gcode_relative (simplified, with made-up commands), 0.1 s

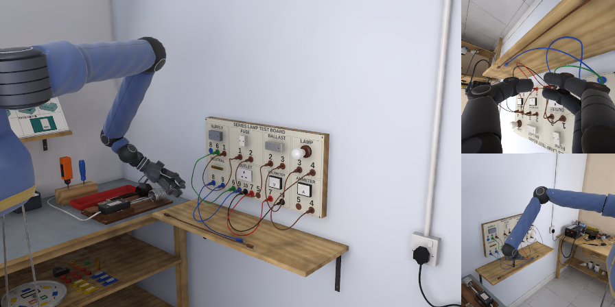R 848 -284 971, 29 -72 -63, 94 32 6, 15, tips 0 -19 159, 15 18 160, -15 18 160. Base. Camera -831 -1059 1577, 92 31 -24, 32 -95 -1

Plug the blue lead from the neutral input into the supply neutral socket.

G91 G1 X-12.2 Y-19.1 Z-1.5 A1.9 B-0.6 C-2.9 S15.3
